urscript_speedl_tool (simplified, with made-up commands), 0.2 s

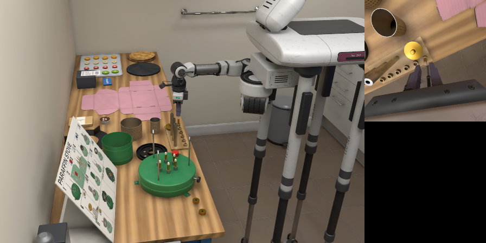R -6 902 1732, 0 100 0, 7 0 100, 22. Base. Camera 1768, 1 48 88, 100 -1 0

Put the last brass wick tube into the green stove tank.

speedl(in_tool([0.001, 0.001, 0.094, 0.00, 0.00, 0.00]), a=5)
rq_move(204)
set_base([0.000, 0.000, 0.00])
